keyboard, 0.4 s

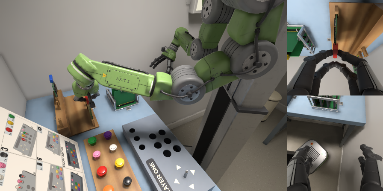R 121 475 903, -47 82 -33, -61 -4 79, 126, tips 18 -74 147, 18 74 147, -18 74 147, -18 -74 147. L -244 415 541, -30 79 54, -88 -2 -47, 5, tips 19 11 145, 18 -11 145, -18 -5 146, -18 4 146. Base. Camera 551, 2 60 80, 100 -3 0

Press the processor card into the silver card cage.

L> r7 x5 thumb 0 -2 -3 index 0 3 -3 middle 0 3 -4 ring 0 -3 -5
